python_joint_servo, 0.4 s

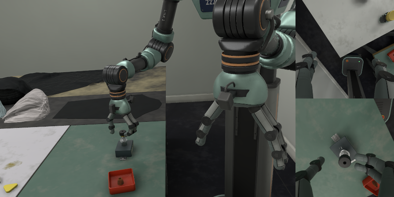R joints -14 22 104 21 -89 -84, 347 -342 81, 0 0 -100, 1 100 0, 68, tips 0 -57 146, 12 28 131, -12 28 131. L joints 39 -7 77 -6 -115 92, 593 189 288, 0 0 -100, 0 -100 0, 126, tips 0 75 145, 12 -74 147, -12 -74 147. Torso joints 856. Camera 1042 343 557, -74 -58 -33, -59 80 -8
right.servo_j([-0.236, 0.386, 1.807, 0.374, -1.553, -1.472])
right.gripper.move(0.068)
right.move_thumb(0.000, -0.057, 0.146)
right.move_index(0.012, 0.028, 0.131)
right.move_middle(-0.012, 0.028, 0.131)
left.servo_j([0.674, -0.114, 1.340, -0.098, -2.014, 1.601])
left.gripper.move(0.126)
left.move_thumb(0.000, 0.075, 0.145)
left.move_index(0.012, -0.074, 0.147)
left.move_middle(-0.012, -0.074, 0.147)
torso.move(0.856)

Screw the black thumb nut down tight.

right.servo_j([-0.231, 0.379, 1.790, 0.367, -1.545, -1.922])
right.gripper.move(0.054)
right.move_thumb(0.000, -0.051, 0.145)
right.move_index(0.012, 0.020, 0.130)
right.move_middle(-0.012, 0.020, 0.131)
